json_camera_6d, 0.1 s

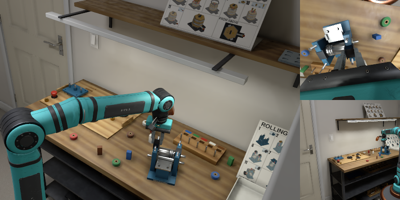R 33 189 1315, -8 85 53, -97 -18 15, 27. Base. Camera 1014, 9 -84 -53
{"arm": {"position": [0.033, 0.189, 1.315], "rotation": [-0.224, 0.500, -0.837, -0.972, -0.181, 0.152], "gripper": 0.027}, "base": [0.000, 0.000, 0.000]}

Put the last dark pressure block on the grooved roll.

{"arm": {"position": [0.030, 0.203, 1.322], "rotation": [-0.227, 0.500, -0.836, -0.970, -0.192, 0.148], "gripper": 0.000}, "base": [0.000, 0.000, 0.000]}
